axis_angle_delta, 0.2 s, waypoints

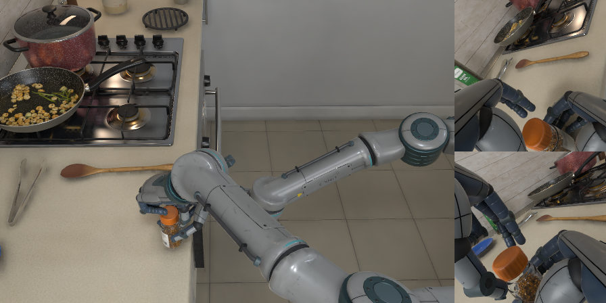R 687 313 52, 26 89 -39, 96 -28 0, 33, tips 15 18 122, 21 65 123, 3 67 123, -14 68 119, -28 62 108. L 683 313 104, 1 1 -100, -100 2 -1, 61, tips 15 -10 122, 24 -85 123, 7 -85 123, -9 -31 78, -18 -32 70. Camera 255 702 810, 42 -59 -69, -81 -59 1

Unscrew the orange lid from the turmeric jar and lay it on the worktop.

right position: 0.0 0.0 0.0; gripper: 1.8; thumb: 0.1 3.3 -1.1; index: 0.0 -1.4 -0.4; middle: 0.1 -1.3 -0.5; ring: 0.0 -0.4 -0.1; little: 0.0 0.0 0.0
left position: 0.0 0.0 -0.1; rotation: -0.96 -0.25 -0.14 0.5; gripper: 6.1; thumb: 0.0 0.1 -0.1; index: 0.0 -0.1 0.0; ring: 0.0 0.0 -0.1; little: 0.0 0.0 0.1
